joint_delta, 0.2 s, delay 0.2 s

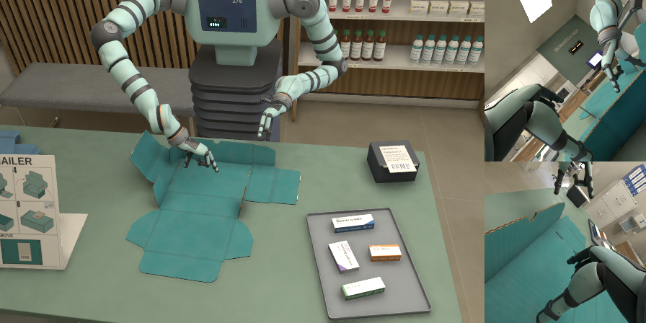R joints 87 35 -109 79 -49 25 114, 490 -22 41, 5 2 -100, 10 100 2, 61, tips 13 -11 103, 13 89 104, 5 36 62. L joints -12 26 -24 132 -9 -38 46, 394 159 102, 65 -16 -74, -73 17 -67, 60, tips 13 10 103, 13 -88 104, 5 -37 62. Torso joints 320. Base. Camera 1462 311 967, -73 -15 -67, -17 98 -4

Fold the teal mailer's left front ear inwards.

R500500499501500499501499t500500500i500499500m500500500 L497497500500494502499501t500500500i500500500m500500500 B500500500
